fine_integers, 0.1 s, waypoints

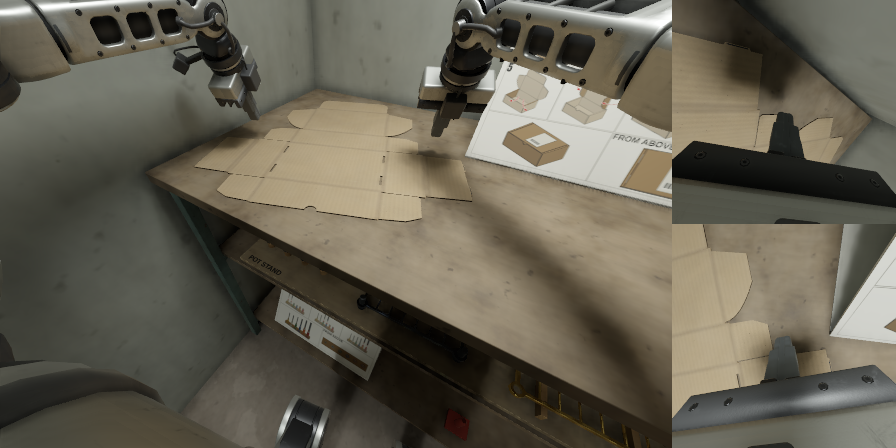R 660 0 56, 43 6 -90, 14 -99 0, 0. L 606 406 55, 43 6 -90, 89 12 44, 0. Base. Head 20 45. Camera 117 28 279, 67 24 -70, 34 -94 0
66049,42,5609,-30220,-2100,-6960,0,60587,40561,5536,18435,21179,4892,0,0,0,0,3455,7818

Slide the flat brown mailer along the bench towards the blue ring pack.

65829,498,4007,-30196,-2134,-6971,33,60324,40823,3919,18544,21114,4875,0,1,0,5,3436,7804
